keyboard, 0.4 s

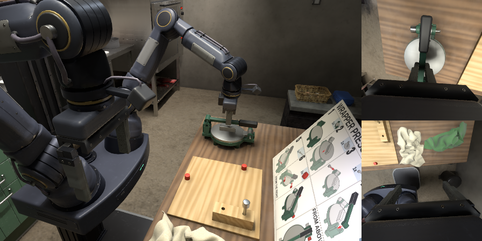R -129 264 305, 0 100 0, -31 0 -95, 110. L 187 464 807, 4 99 16, -26 17 -95, 16. Base. Camera 562, -1 50 87, 100 1 0

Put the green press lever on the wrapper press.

L> f11 w3 k7 j2 x16
